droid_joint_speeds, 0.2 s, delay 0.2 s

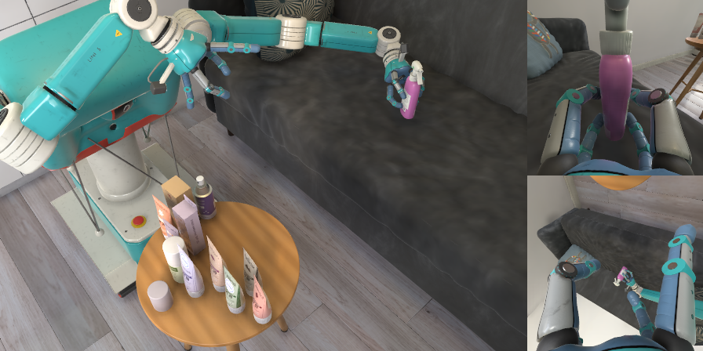R joints 137 29 -53 86 85 -84 -49, 496 129 863, 41 51 -76, -79 62 -1, 57, tips 0 -35 123, 92 0 112, 0 35 123, -96 0 109. L joints 29 72 13 44 -37 70 -134, 580 661 566, 83 -51 -22, -23 -68 69, 43, tips 0 28 123, 28 0 123, 0 -29 122, -27 0 123. Torso joints 32. Camera 1149 -285 1447, -53 40 -75, 64 76 -5

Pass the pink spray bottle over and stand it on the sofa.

[0.00, 0.00, 0.00, 0.00, 0.00, 0.00, 0.00, 0.54, 0.000, 0.000, 0.000, 0.000, 0.000, 0.000, 0.000, 0.000, 0.000, 0.000, 0.000, 0.000, 0.00, -0.01, 0.00, -0.01, 0.00, 0.00, -0.01, 0.78, 0.000, 0.000, 0.000, 0.000, -0.005, -0.001, 0.000, 0.000, 0.000, 0.000, -0.005, 0.000, 0.000]
